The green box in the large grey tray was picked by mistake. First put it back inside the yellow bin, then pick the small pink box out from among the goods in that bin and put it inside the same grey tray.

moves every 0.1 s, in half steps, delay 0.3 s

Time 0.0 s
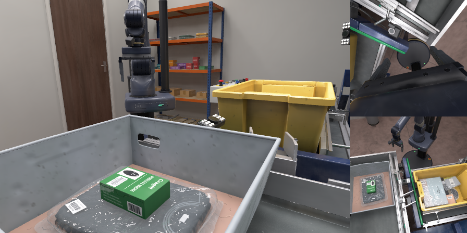C515 R462520476500600499402500478110e454418549

hold
R497500485498502499500
R496500458494504498500
R492502431490506500500
R489504413486510499500
R488504402484512497500
R488502395484510497500
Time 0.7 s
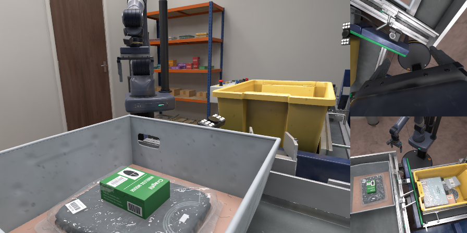C515 R462520470501600496402500480110e453419546

R488502392484510497500
R488502395483512499500
R487502393483512499500
R487502393483510499500
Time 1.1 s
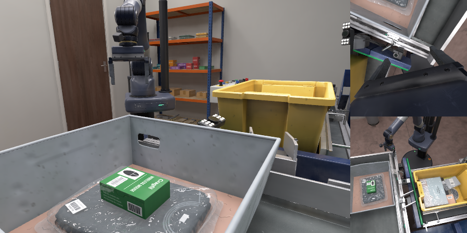C515 R459520448502599486401500488110e453424533

R485508392483512499500
R487514393482512500500
R487522396483510502500
R488530402484510500500
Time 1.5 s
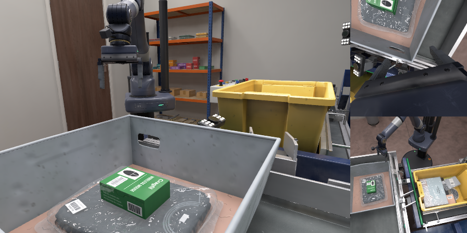C515 R457521424501597474400500496110e453432520

R488542407484510500500
R488554410483510502500
R489564419486508501500
R491572426487508503500
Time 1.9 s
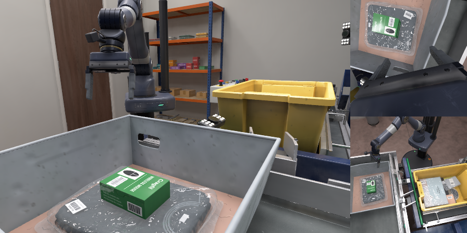C515 R454527402499593463400500505110e453445505

R491574436489508501500
R493576445489506501500
R493568455492504501500
R495556465494504501500
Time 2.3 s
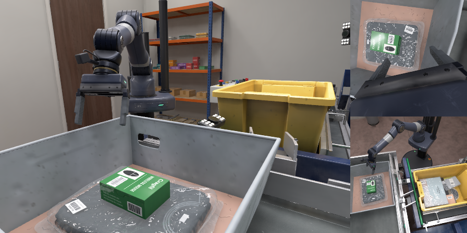C515 R452542384495589455401500511110e453462492

R497534479494502501500
R499512494
R500500500
hold
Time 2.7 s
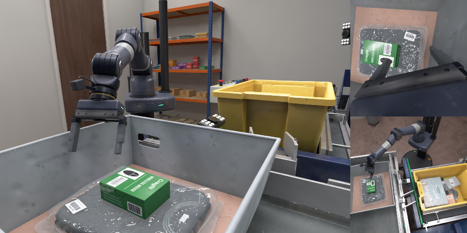C515 R451556375493587452401500515110e453480485

hold
R498500493494502501500
R492504481487504503500
R488510467481506505500
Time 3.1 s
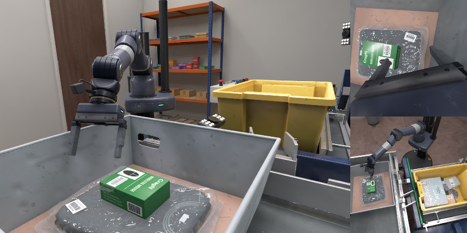C515 R451557374493587450401500514110e453482484

R483512458475510505500
R483514452469510506500
R482514449468510507500
R483518452471510507500
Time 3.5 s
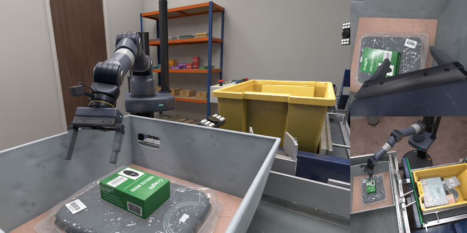C515 R449558368489581442402500518110e453485484

R485524459474508507500
R489530473479506506500
R496534486487502503500
R503524503
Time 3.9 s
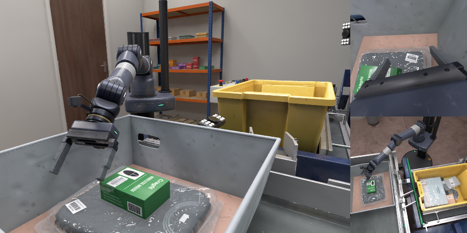C515 R445562358481566427403500526110e454496481

R510510519500502500500
R520498532504502498500
R525498539506500499500
R525498542507500498500
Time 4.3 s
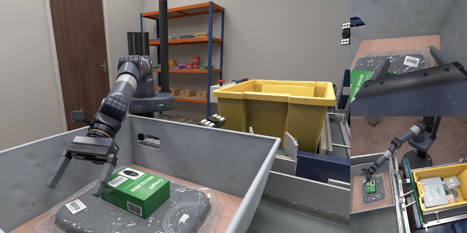C515 R445568356478560423404500527110e454507481

R528500541507500498500
R529498537507500498500
R527498533507500498500
R519486524
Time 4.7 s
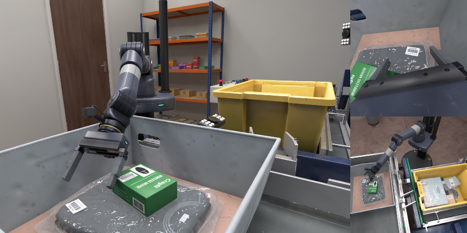C515 R451568364479563426404500528110e457494482

R510466510
R508458506503492500500
R514464509506482499500
R521480512507474498500
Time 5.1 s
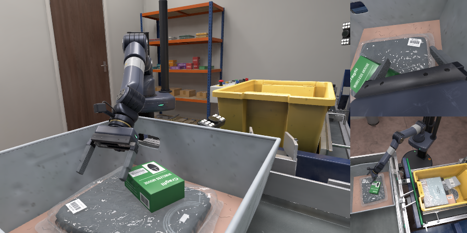C515 R456567369479566428404500528110e460485484

R527494514510470498500
R529502516510468498500
R527504517508466499500
R527502517510466500500
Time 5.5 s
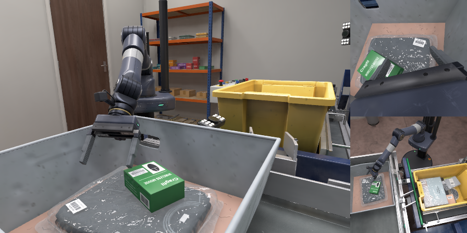C515 R460561371490569428401500513110e459478486

R529502516510466500500
R530502517510466500500
R527502517509466502500
R528502520509466502500
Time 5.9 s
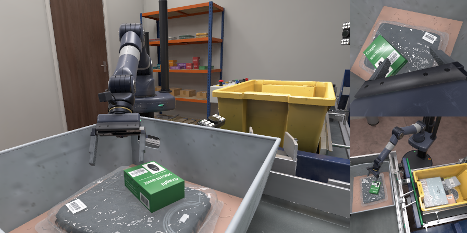C515 R466562375507574434401500489110e456476486

R528504520509466502500
R526502519507468504500
R523502516506470502500
R521502515506474502500
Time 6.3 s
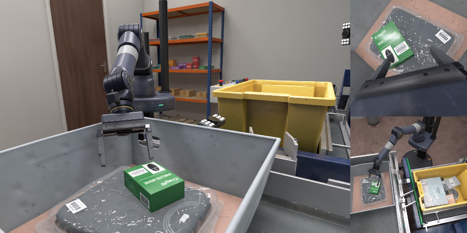C515 R472563378522579443407500464110e455476486

R515502513506478502500
R510500510503486503500
R503498505502494501500
hold
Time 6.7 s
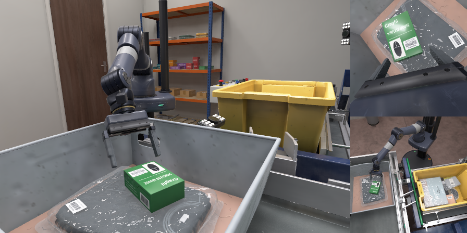C515 R477563381531582452416500445110e455478486

hold
hold
hold
R499498502
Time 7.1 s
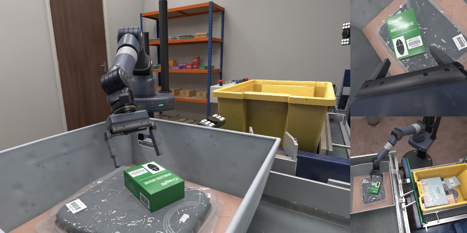C515 R478564382533583455419500441110e455479485

R497496503
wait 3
R510512482494498495500
R523526462488498490500
R530538454488498490500
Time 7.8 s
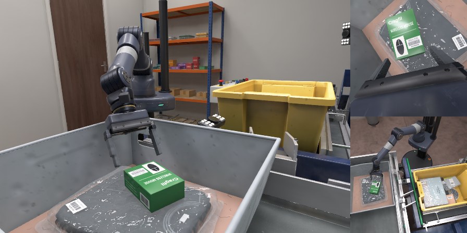C515 R478563382533583455419500441110e455479485

R530536454489498494500
R526530462
R519520474
R510510488498500499500
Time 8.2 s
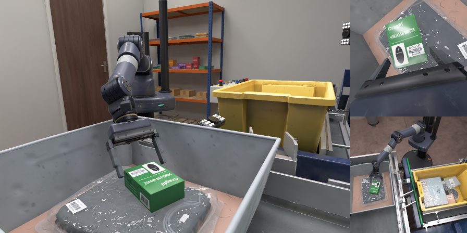C515 R482568376538578450420501440110e455489483

hold
hold
hold
hold
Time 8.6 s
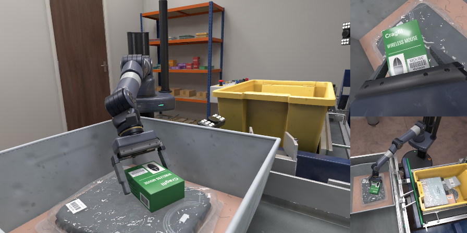C515 R486574369539576449420500440110e457506481

R500498503500500500460
R500498503500500500460
R499498502500500500460
R499498502
hold
R500498503500500500460
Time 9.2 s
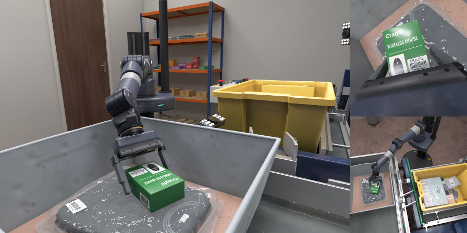C515 R487574369539576449420500440110e457506481

R500498503500500500460
R499498502500500500460
R499498502500500500490
R499498502500500500490
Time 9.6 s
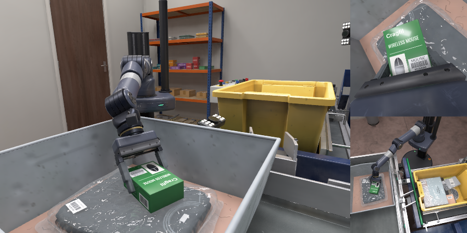C515 R486574369539576449420500440089e457507481

R500498503500500500490
hold
hold
hold
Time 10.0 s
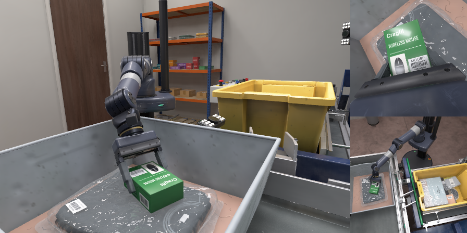C515 R486574369539576449420500440088e457507481

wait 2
R504472511
R510444519500498500500
R515418523502498501500
R518410528
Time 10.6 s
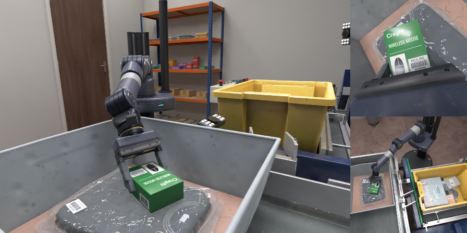C515 R487573370539576449420500440088e457507481

R520400529502498501500
R523396532502498501500
R527398533503498503500
R532402534503496503500
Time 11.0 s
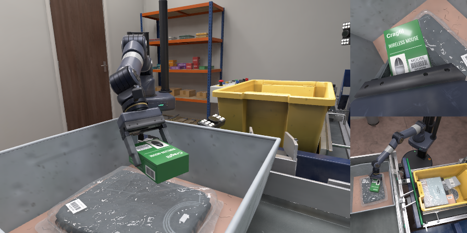C515 R490556375539577450421500439088e459487483

R540406536
R552412538502496501500
R563422536502494501500
R573432537502494501500
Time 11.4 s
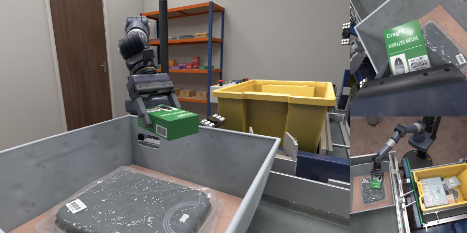C515 R497535382539579452422500437088e462468490

R583440537500494500500
R589452537500494500500
R594464536500492500500
R597474536500492500500
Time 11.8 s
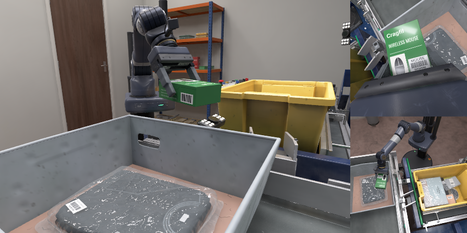C515 R512518390540579454425500434088e468458497

R599478540500492497500
R597482543500492497500
R596484547500492500500
R593486551500492500500
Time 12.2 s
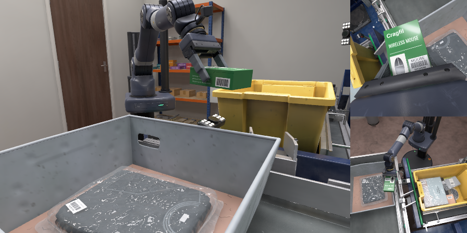C515 R533512398542580457428500430088e477455501

R591488556500492500500
R588488560498492499500
R584490564498490499500
R585492570501490498500
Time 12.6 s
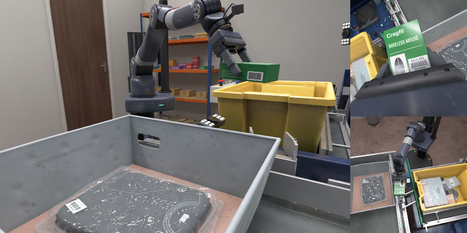C515 R554509409545580459433500426088e486455505

R578494572500492500500
R574494574500492500500
R576494578500492500500
R574500577500492500500
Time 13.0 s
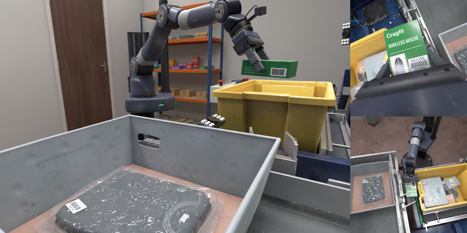C515 R573508423547580462438500422088e494453512

R576508578500492497500
R573516575500492497500
R568534571498492499500
R563552562498494499500
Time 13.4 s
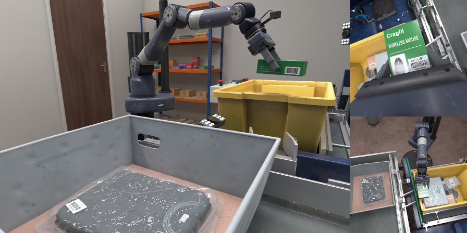C515 R590508440549580465442500418088e501452519

R552572550500494497500
R539582537500496497500
R525594526498498496500
R516592516
